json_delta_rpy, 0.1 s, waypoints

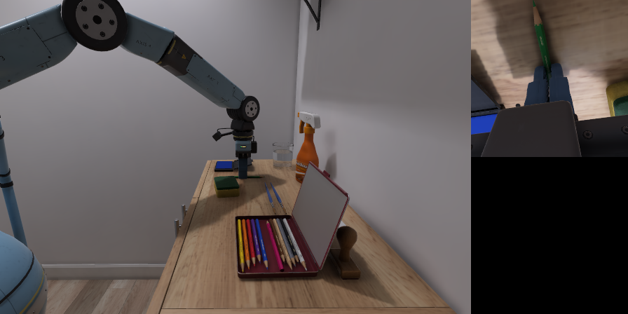R 352 812 13, 0 0 -100, 71 -71 0, 7. Camera 918 214 292, -69 68 -25, 71 71 -1

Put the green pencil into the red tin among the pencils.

{"arm": {"position": {"x": 5.3, "y": -4.1, "z": 37.8}, "rotation": {"roll": 0.1, "pitch": 0.0, "yaw": 0.0}, "grip": 0.00}}
